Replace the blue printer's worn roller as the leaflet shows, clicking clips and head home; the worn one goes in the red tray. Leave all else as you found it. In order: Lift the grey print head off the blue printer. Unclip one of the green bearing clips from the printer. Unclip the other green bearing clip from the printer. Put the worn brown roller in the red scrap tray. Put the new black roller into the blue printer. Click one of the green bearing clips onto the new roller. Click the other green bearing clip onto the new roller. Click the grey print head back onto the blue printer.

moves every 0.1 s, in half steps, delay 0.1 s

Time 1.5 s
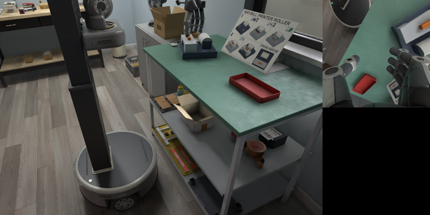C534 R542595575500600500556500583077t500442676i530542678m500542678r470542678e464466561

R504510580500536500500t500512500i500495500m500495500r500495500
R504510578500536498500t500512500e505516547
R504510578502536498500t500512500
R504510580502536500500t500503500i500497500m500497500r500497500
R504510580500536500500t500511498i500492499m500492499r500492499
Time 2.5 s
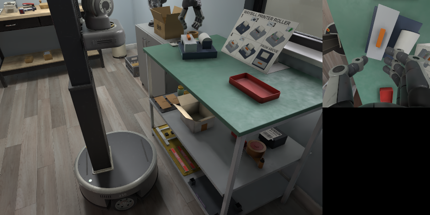C534 R544601619499600500596501526045t500465675i530533678m500533678r470533678e467478586

R504512565500530498500
R503516547502522500500
R503524523502510500500
R501520504
R498508500
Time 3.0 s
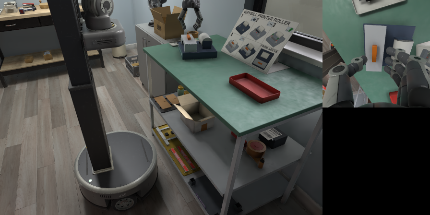C534 R545606632499600500600501506050t500462676i530535678m500535678r470535678e469485596

hold
R500500500
hold
hold
hold
R495518491t500505500i500496501m500496501r500496501
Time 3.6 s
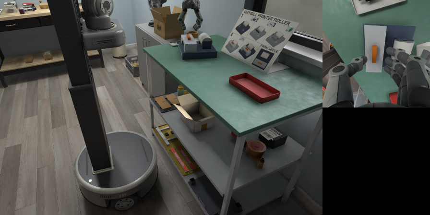C534 R545606632500600500600500507050t500462676i530535678m500535678r470535678e469485596

R490538484t500507500i500494501m500494501r500494501
R494550487t500508498i500497499m500497499r500497499
R499550496t500503500i500497500m500497500r500497500e509522518
R500538500t500505500i500495500m500495500r500495500e506518515
R498526502t500503501i500496501m500496501r500496501
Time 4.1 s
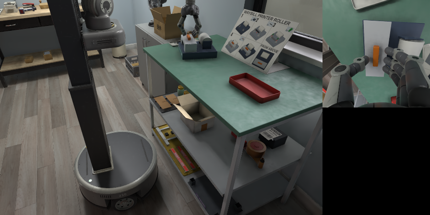C534 R544616630500600500600500507039t500469675i530531678m500531678r470531678e471488598

R500512498t500504500i500495500m500495500r500495500
Rt500508498i500495499m500495499r500495499
Rt500518494i500490497m500490497r500490497
Rt500500501i500499500m500499500r500499500
Rt500496502i500498501m500498501r500498501
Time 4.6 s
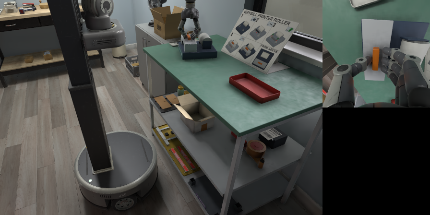C534 R544620630500600500600500507023t500477674i530523677m500523677r470523677e472490599

R502498500t500494502i500498501m500498501r500498501
hold
Ri500495500m500495500r500495500
Ri500496500m500496500r500496500
Ri500496500m500496500r500496500
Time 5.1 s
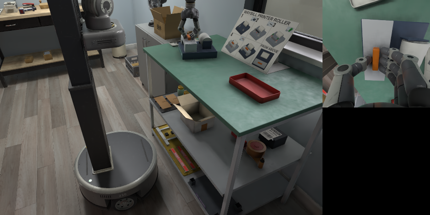C534 R544620630500600500600500507022t500474676i530519678m500519678r470519678e472490599

Ri500495500m500495500r500495500
Ri500499500m500500501r500501500
Rt500511497i500495498m500495498r500495498
Rt500522492i500490496m500490496r500490496
Rt500529487i500485494m500485493r500485494
Rt500525488i500485494
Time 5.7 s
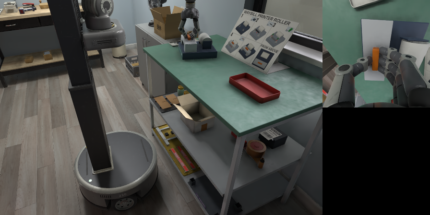C534 R544620630500600500600500507012t500479674i530515678m500515678r470515677e472490599

Rt500525488i500484494m500484494r500484494
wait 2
R498492500
R498484500
R498466500
R498450500
R500428500
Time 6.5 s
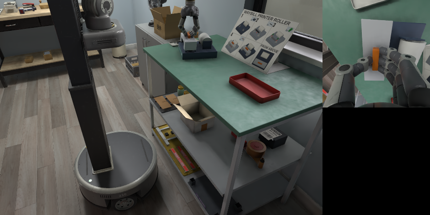C534 R543615630500600500600500507012t500480674i530515678m500515678r470515678e471488598

R494414499
R463432502
R428470505
R412512508
R414542509
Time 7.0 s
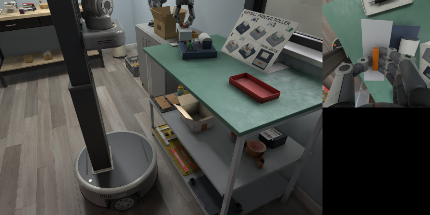C534 R533600631500600501600500507012t500480674i530515678m500515678r470515678e461478592

R428566505
R445576503
R459576504
R469568503
R484550499
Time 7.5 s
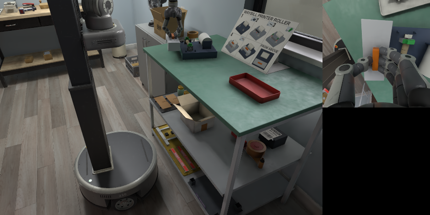C534 R517618632500600500600500507012t500480674i530515678m500515678r470515678e457479597

R496530497
R500514498
hold
hold
hold
hold
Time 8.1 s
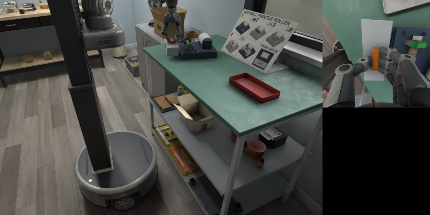C534 R515626632500600500600500507012t500480674i530515678m500515678r470515678e459482599

R500514500501500496500
R500530500501500492500
R500530500
R500520500
R500510500
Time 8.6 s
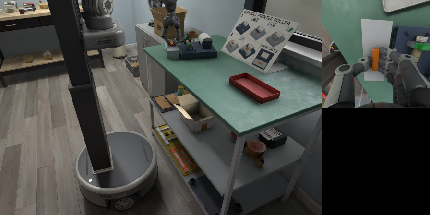C534 R515631632503600500600497507012t500480674i530515678m500515678r470515678e460484602

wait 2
Rt500519492i500488495m500488495r500488495
Rt500506498i500496499m500496499r500496499
Rt500499500i500501500m500501500r500501500
Rt500498500i500502500m500502500r500502500
Rt500497500i500503500m500503500r500503500
Rt500496500i500504500m500504500r500504500
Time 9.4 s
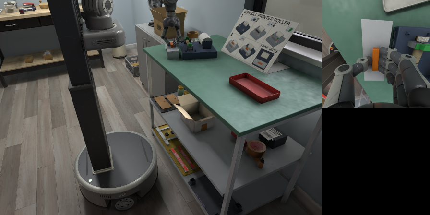C534 R515632632503600501600497507016t500477675i530517678m500517678r470517678e460485602

Rt500493501i500509500m500509500r500509500
Rt500491501
Rt500490502i500505500r500505500
Rt500491502i500502500m500502500r500502500
Rt500492502
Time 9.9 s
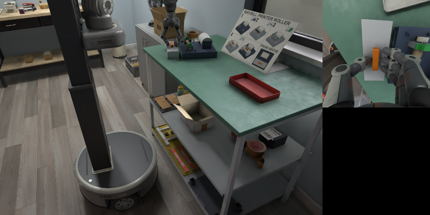C534 R515632632503600501600497507032t500470675i530525678m500526678r470525678e460485602

hold
Rt500494501
Rt500500501
R500498500t500503499i500498499m500498499r500498499
R500480498t500509498i500496499m500495499r500496499
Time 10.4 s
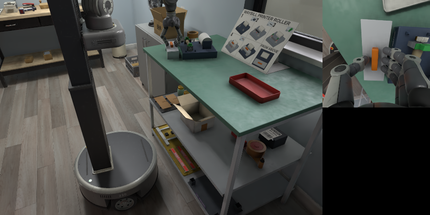C534 R515632632503600501600497507034t500468676i530525678m500526678r470525678e460485602

R507458495t500514496i500493498m500493498r500493498e480480489
R518454489
R525464484t500498502i500503501m500504501r500503501
R520480487t500494503
hold
